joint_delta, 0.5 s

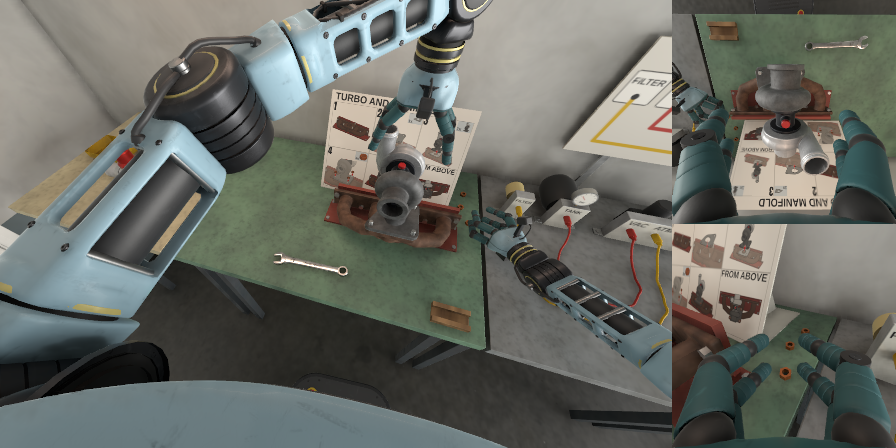R joints 36 53 -68 68 -141 -21 -64, 633 -307 63, 88 42 -24, 43 -90 0, 30, tips 19 -23 131, 19 23 131, -19 23 131, -19 -23 131. L joints 102 -6 -80 48 92 -104 -40, 530 -45 348, 1 1 -100, 9 100 1, 112, tips 19 66 131, 19 -66 131, -19 -66 131, -19 66 131. Torso joints 803. Base. Head 11 54. Camera 126 12 633, 57 12 -81, 20 -98 0

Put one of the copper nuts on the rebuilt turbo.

R540411446354466442542501t500500500i500500500m500500500r500500500 L500500500501500500501500i500500500m500500500r500501500
